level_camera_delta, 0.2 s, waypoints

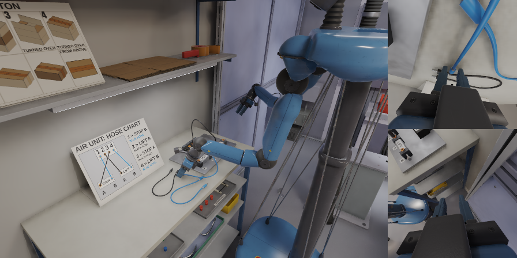R 353 693 1639, -56 77 -30, -48 0 88, 32. L -69 788 1013, -46 88 9, -20 0 -98, 25. Base. Camera 810, 0 45 89, 100 0 0

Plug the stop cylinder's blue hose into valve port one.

R499500500499500500500 L500501501500500500475 B500500500
